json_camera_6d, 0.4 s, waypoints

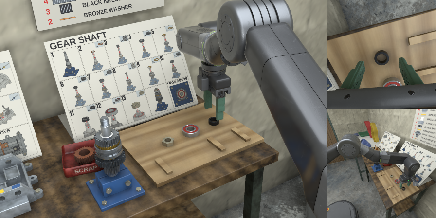R 146 2 1103, 6 87 49, 34 44 -83, 64. Camera 614, -6 -87 -50
{"arm": {"position": [0.146, 0.002, 1.103], "rotation": [0.938, -0.215, 0.272, 0.342, 0.444, -0.828], "gripper": 0.064}}

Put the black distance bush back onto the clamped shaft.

{"arm": {"position": [0.148, 0.030, 1.118], "rotation": [0.937, -0.219, 0.270, 0.343, 0.449, -0.825], "gripper": 0.064}}
